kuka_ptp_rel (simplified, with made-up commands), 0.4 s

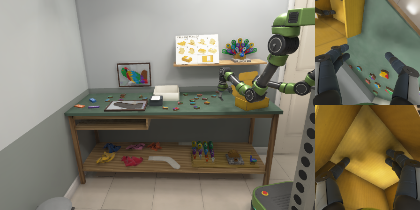R joints -26 24 71 -35 -77 -113, 611 -26 19, 0 2 -100, -79 61 1, 85, tips 0 -51 145, 12 50 147, -12 50 146. L joints 10 20 93 -6 -105 -81, 623 253 119, 33 -50 -80, -20 79 -57, 84, tips 0 51 145, 12 -50 147, -12 -50 147. Torso joints 636. Base. Camera -1052 1170 703, 93 -17 -33, -20 -98 -4

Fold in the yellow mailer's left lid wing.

R: PTP_REL {A1 -0.01, A2 -0.04, A3 0.09, A4 0.00, A5 -0.04, A6 -0.01}
R: GRIP(86.8)
L: PTP_REL {A1 -4.18, A2 2.85, A3 -5.98, A4 0.79, A5 2.95, A6 8.59}
L: GRIP(83.8)
